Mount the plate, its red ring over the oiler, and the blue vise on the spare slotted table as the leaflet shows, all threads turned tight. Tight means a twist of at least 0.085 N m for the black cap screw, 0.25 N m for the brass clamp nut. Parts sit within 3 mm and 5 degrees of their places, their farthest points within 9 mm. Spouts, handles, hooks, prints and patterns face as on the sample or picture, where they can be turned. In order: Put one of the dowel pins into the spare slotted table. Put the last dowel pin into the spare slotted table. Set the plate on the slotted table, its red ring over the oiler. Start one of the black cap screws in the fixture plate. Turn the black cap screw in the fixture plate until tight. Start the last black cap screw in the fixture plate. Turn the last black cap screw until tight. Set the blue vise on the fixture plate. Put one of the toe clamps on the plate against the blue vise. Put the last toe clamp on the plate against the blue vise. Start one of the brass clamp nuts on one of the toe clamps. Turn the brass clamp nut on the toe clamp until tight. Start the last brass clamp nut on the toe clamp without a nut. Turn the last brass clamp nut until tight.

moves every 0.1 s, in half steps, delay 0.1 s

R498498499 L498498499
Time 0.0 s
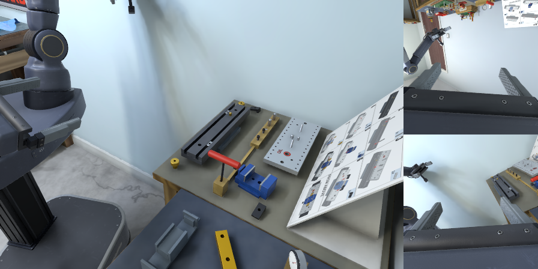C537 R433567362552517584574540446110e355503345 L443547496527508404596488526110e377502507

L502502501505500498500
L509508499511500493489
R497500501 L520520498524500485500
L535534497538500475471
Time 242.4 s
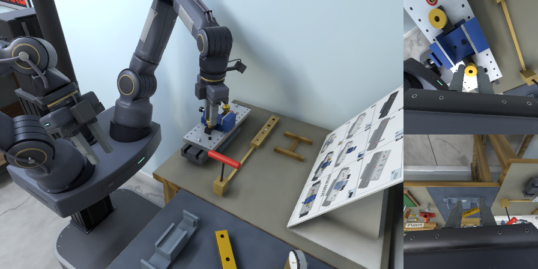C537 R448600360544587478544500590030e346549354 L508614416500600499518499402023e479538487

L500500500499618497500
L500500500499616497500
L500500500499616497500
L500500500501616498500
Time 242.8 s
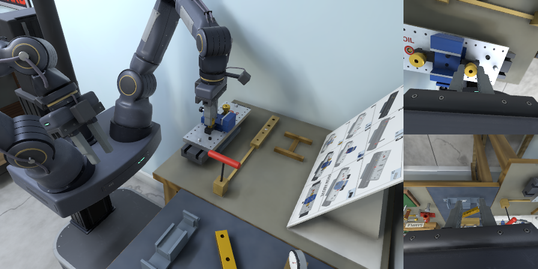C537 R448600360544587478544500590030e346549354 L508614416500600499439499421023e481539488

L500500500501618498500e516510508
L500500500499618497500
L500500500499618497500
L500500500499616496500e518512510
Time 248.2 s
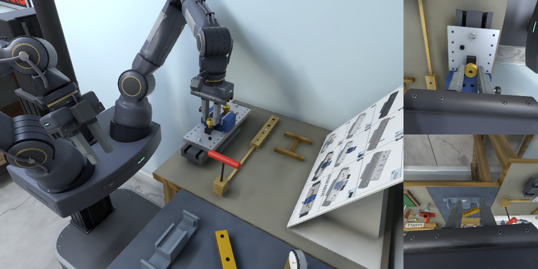C537 R448600360544587478544500590030e346549354 L508614416500600499426501567023e488543491

hold
hold
hold
L497498501500514500500
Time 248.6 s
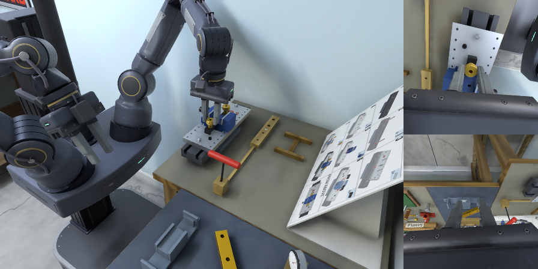C537 R448600360544587478544500590030e346549354 L508614416500600499410501543023e486542490

L497498501500528500500
L497498501500536500500
L497498501500532500500
L497498501500522500500
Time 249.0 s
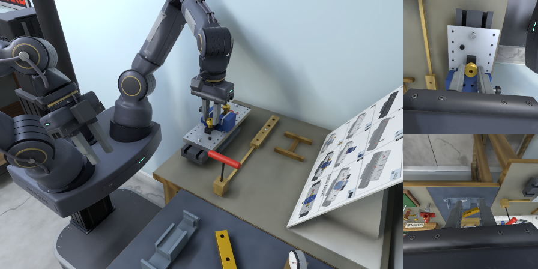C537 R448600360544587478544500590030e346549354 L508614416500600499419500559023e487543491

L497498501500512500500
hold
hold
L497498501500504500510
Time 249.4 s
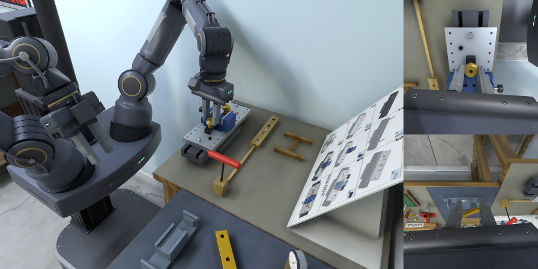C537 R448600360544587478544500590030e346549354 L508614416500600499422500562023e487543491

L497498501500504500507
hold
hold
hold
hold
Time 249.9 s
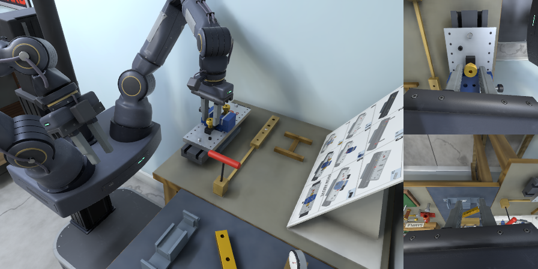C537 R448600360544587478544500590030e346549354 L508614416500600499423500563030e488543491

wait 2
L499492502
L497480501500500500507
L494466504497500497500
L488454511494500494530
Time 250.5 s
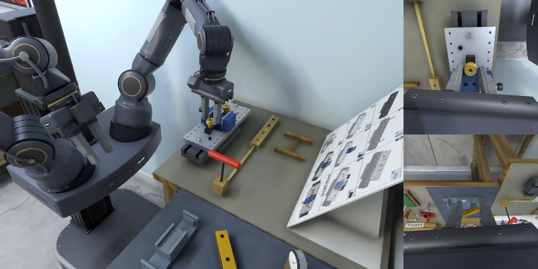C537 R448600360544587478544500590030e346549354 L508612416500600499423500563031e486542491

L481446519489500488500
L473442524486500485531
L466442531485498482500
L464446530486498480516
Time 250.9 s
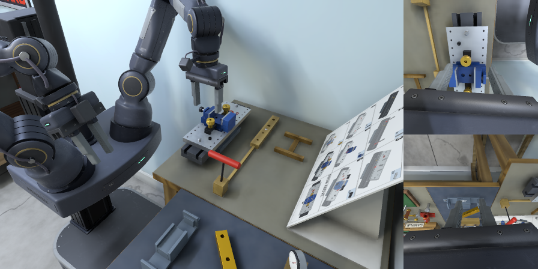C537 R448600360544587478544500590030e346549354 L504601420508599491423512563081e465535498

L468452527486500480500
L473460524486500485500
L482472517489500490500
L487480513494500494500
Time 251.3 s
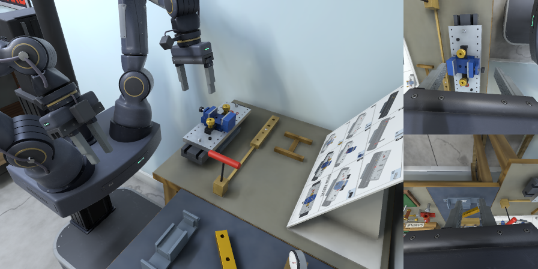C537 R448600360544587478544500590030e346549354 L498592425521596481425528560090e437533498

hold
hold
L499500502500500500500
hold
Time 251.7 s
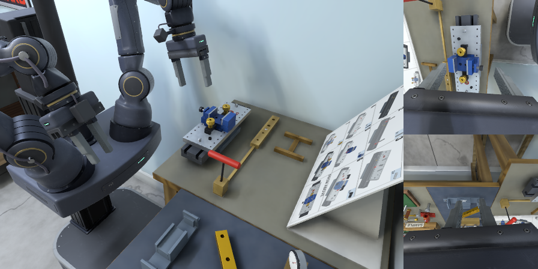C537 R448600360544587478544500590030e346549354 L497590426523595479426531560090e434533499

hold
hold
hold
hold
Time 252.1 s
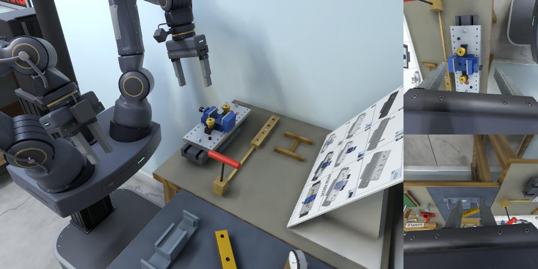C537 R448600360544587478544500590030e346549354 L497590426523595479426531560090e434533499

hold
hold
hold
hold
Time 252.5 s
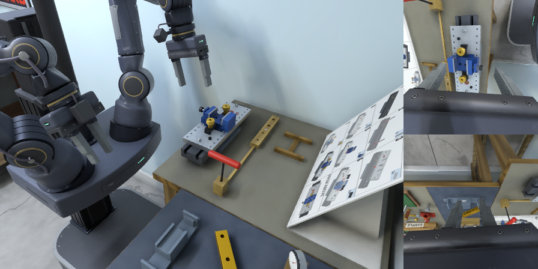C537 R448600360544587478544500590030e346549354 L497590426523595479426531560090e434533499

hold
hold
hold
hold
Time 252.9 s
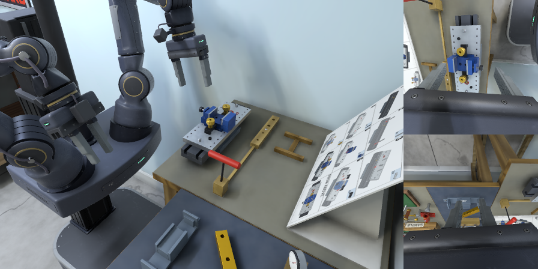C537 R448600360544587478544500590030e346549354 L497590426523595479426531560090e434533499

done
